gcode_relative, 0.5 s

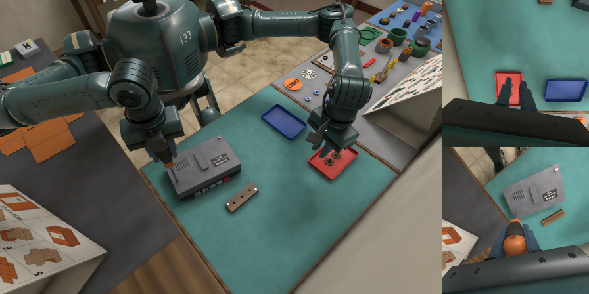R 420 -101 212, -1 0 -100, 8 100 0, 32. L 512 285 111, 0 0 -100, -100 -9 0, 18. Base. Camera 756 -77 676, -53 18 -83, 39 92 -5

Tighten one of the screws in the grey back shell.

T1 G91 G1 X-1.5 Y-1.7 Z-0.3 A0.0 B0.2 C-59.4 S0.5
